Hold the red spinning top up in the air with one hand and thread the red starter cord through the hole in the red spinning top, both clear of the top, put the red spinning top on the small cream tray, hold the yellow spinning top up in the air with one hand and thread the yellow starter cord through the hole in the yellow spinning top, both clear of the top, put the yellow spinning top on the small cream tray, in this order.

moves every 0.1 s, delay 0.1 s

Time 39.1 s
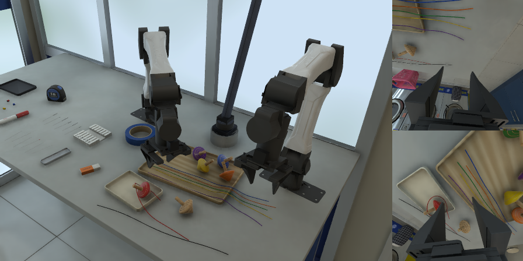C533 R480671471507599489585500553062 L547654424488598481581499441060

R523497510512545489500
R522495507513544491500
R522494504514544492500
R522492501516544492500
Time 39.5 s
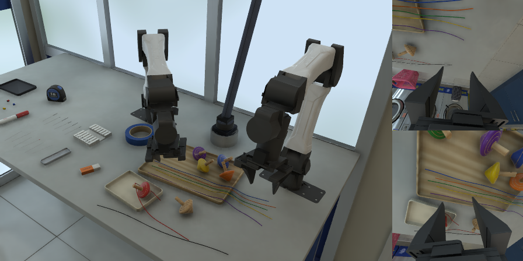C533 R489669474516599498599484495062 L547654424488598481581499441060

R521491499517543493500
R520491496518544494500
R518491494518543495500
R517492492519543496500
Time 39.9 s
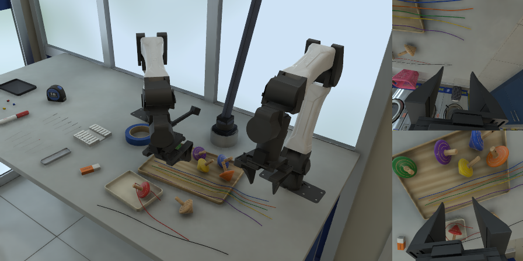C533 R497666474526596507577484438062 L547654424488598481581499441060

R518495492520540496500
R527505501520530496500
R535515510518519497500
R530518515513509498500
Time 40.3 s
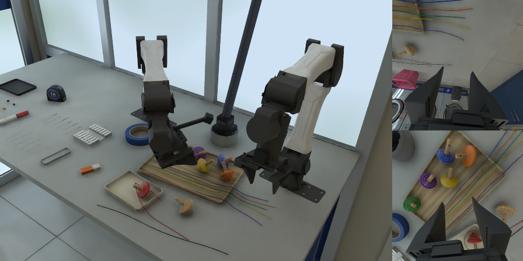C533 R506664473535592515539500408062 L547654424488598481581499441060

R522517514509503499500
R511512509505500499500
hold
hold
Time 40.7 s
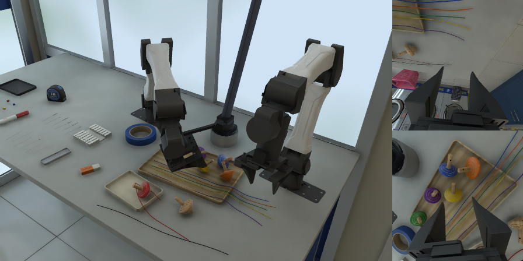C533 R513668477537590521535508407062 L547654424488598481581499441060

hold
R503507506501498498497
R504510512501497497500
R506515515502497497500
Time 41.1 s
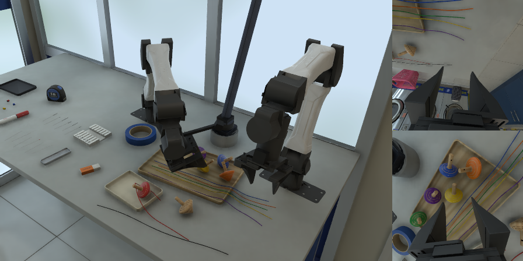C533 R513669478538590523536508407059 L547654424488598481581499441060

R508516513
R510516510499499498500
R510517509
R509513506500500499500
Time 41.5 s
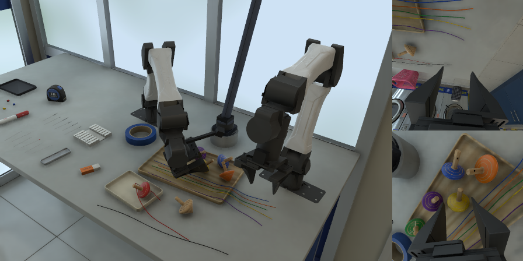C533 R515678483538589526538511408059 L547654424488598481581499441060

R507509504
hold
R502504503501500499500
hold
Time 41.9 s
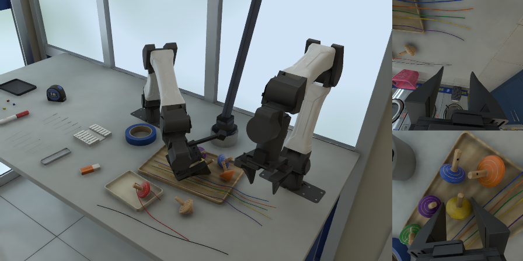C533 R517681484538589526538510408059 L547654424488598481581499441060

hold
R501499499
R499496497500500499500
hold
hold
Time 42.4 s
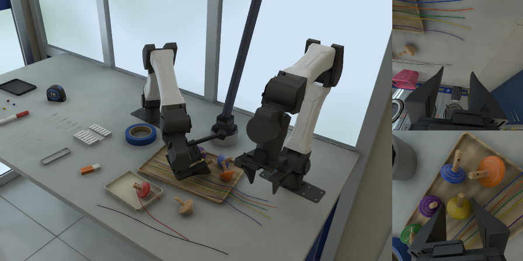C533 R516680484539588526538510408059 L547654424488598481581499441060

hold
R501498498500500499460
R501498498500500499460
R500498498500500499460
R500498498500500499490
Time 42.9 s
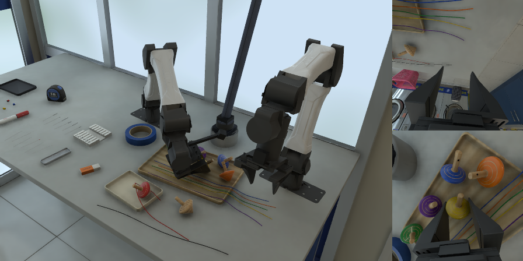C533 R516680484539589526538510408047 L547654424488598481581499441060

R501498498500499499490 L505504503501503497497
R501498498500500499490 L505506505502507496500
R499495498500500499500 L505507508502515494500
R498490498499500500500 L505508510503525492494
R496481496 L506510512504533490487
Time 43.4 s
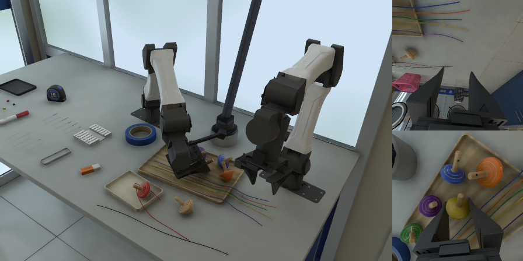C533 R516680484539589526539510408046 L548655425489598483575497434057

R493472493498500501500 L507511512504537489500
R492463488497501500500 L506511512505538490493
R493456484495504497500 L505510511505538490500
R491452478492507495500 L505510510505538490493
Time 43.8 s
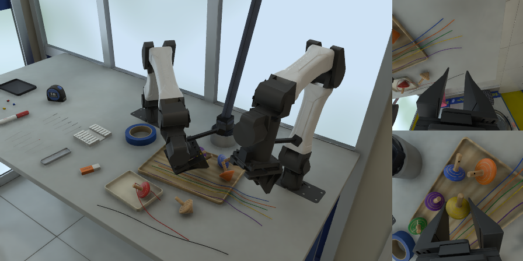C533 R514673482538589526538511408046 L549658429494599491537494407037

R488450472488512493500 L503510509506538491500
R483446466484516492500 L503511509506538491493
R479439463481519490500 L501512509506538491500
R475432462479520489500 L499517510506537492493
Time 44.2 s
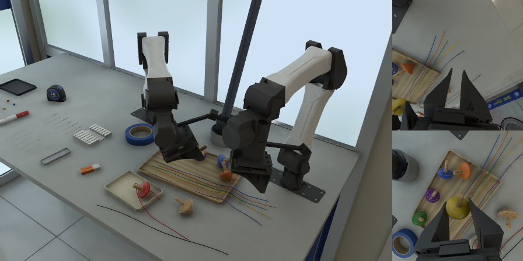C533 R510658472546588509525497403046 L549661431501600498486498401023

R470428464478520488500 L497526510505535493500
R467425469478518489500 L497534511504528495500
R466424478478517490500 L498538511502515497500
R471431487480514491500 L500534509
